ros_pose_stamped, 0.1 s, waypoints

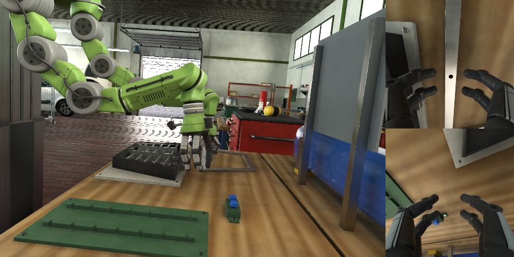R 607 -191 84, 17 -11 -98, 34 94 -4, 41, tips 19 -29 147, 18 29 146, -18 29 147, -18 -29 146. L 616 266 18, -1 0 -100, 100 1 -1, 46, tips 18 31 131, 18 -31 131, -18 -31 131, -18 31 131. Base. Camera 633 -995 288, -6 99 -12, 99 7 8
right_pose: {position: {x: 0.6072, y: -0.1913, z: 0.0844}, orientation: {x: 0.172, y: 0.980, z: -0.039, w: 0.093}}
right_gripper: {position: 0.0414}
right_thumb: {thumb_x: 0.0186, thumb_y: -0.0288, thumb_z: 0.1468}
right_index: {index_x: 0.0184, index_y: 0.0287, index_z: 0.1465}
right_middle: {middle_x: -0.0184, middle_y: 0.0288, middle_z: 0.1467}
right_ring: {ring_x: -0.0184, ring_y: -0.0287, ring_z: 0.1465}
left_pose: {position: {x: 0.6157, y: 0.2661, z: 0.0180}, orientation: {x: -0.705, y: -0.710, z: 0.001, w: 0.003}}
left_gripper: {position: 0.0459}
left_thumb: {thumb_x: 0.0184, thumb_y: 0.0310, thumb_z: 0.1308}
left_index: {index_x: 0.0184, index_y: -0.0309, index_z: 0.1308}
left_middle: {middle_x: -0.0184, middle_y: -0.0309, middle_z: 0.1308}
left_ring: {ring_x: -0.0184, ring_y: 0.0309, ring_z: 0.1308}
base: {forward: 0.0000, left: 0.0000, turn_left: 0.000}

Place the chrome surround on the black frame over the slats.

right_pose: {position: {x: 0.6687, y: -0.2677, z: 0.0844}, orientation: {x: 0.232, y: 0.963, z: -0.046, w: 0.131}}
right_thumb: {thumb_x: 0.0186, thumb_y: -0.0284, thumb_z: 0.1468}
right_index: {index_x: 0.0184, index_y: 0.0288, index_z: 0.1464}
right_middle: {middle_x: -0.0184, middle_y: 0.0283, middle_z: 0.1466}
right_ring: {ring_x: -0.0184, ring_y: -0.0285, ring_z: 0.1463}
left_pose: {position: {x: 0.6156, y: 0.2664, z: 0.0180}, orientation: {x: -0.704, y: -0.710, z: 0.000, w: 0.002}}
left_gripper: {position: 0.0455}
left_thumb: {thumb_x: 0.0184, thumb_y: 0.0312, thumb_z: 0.1309}
left_index: {index_x: 0.0184, index_y: -0.0306, index_z: 0.1309}
left_middle: {middle_x: -0.0184, middle_y: -0.0306, middle_z: 0.1309}
left_ring: {ring_x: -0.0184, ring_y: 0.0306, ring_z: 0.1309}
base: {forward: 0.0005, left: 0.0005, turn_left: 0.000}
